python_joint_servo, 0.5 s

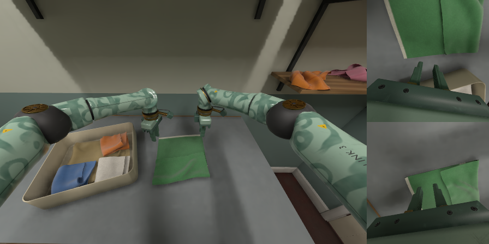R joints 96 7 -107 47 -106 94 99, 606 -95 109, -5 0 -100, -100 -2 5, 27. L joints 94 20 -100 66 124 -97 149, 575 141 108, -5 -1 -100, -96 26 5, 27. Torso joints 333. Base. Head 0 40. Camera 153 1 559, 77 0 -64, 0 -100 0
right.servo_j([1.672, 0.117, -1.862, 0.814, -1.849, 1.648, 1.729])
right.gripper.move(0.027)
left.servo_j([1.639, 0.356, -1.741, 1.147, 2.156, -1.686, 2.602])
left.gripper.move(0.027)
torso.move(0.333)
base.move(0.000, 0.000, 0.000)
head.move(0.001, 0.698)

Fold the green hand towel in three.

right.servo_j([1.673, 0.119, -1.861, 0.819, -1.850, 1.647, 1.732])
left.servo_j([1.640, 0.356, -1.742, 1.150, 2.156, -1.686, 2.604])
base.move(0.041, 0.007, -0.002)
